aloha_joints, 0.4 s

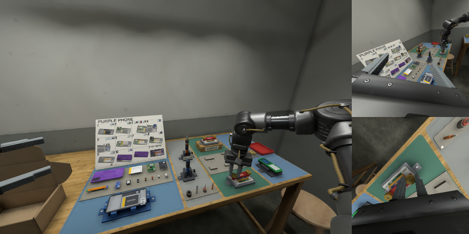R joints -44 123 36 105 -71 19 167, 460 -487 55, 0 0 -100, 60 80 0, 24. L joints 57 53 -16 120 -53 10 -108, 534 204 310, 46 -88 -7, -84 -41 -36, 110. Torso joints 590. Base. Camera 136 -36 510, 88 -36 -31, -38 -92 0
[0.989, 0.925, -0.276, 2.102, -0.922, 0.173, -1.885, 1.00, -0.764, 2.148, 0.623, 1.840, -1.244, 0.330, 2.919, 0.22, 0.590, 0.000, 0.000, 0.000]

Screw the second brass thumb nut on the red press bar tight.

[0.989, 0.925, -0.275, 2.102, -0.922, 0.173, -1.884, 1.00, -0.733, 2.171, 0.558, 1.847, -1.195, 0.343, 2.339, 0.32, 0.590, 0.000, 0.000, 0.000]
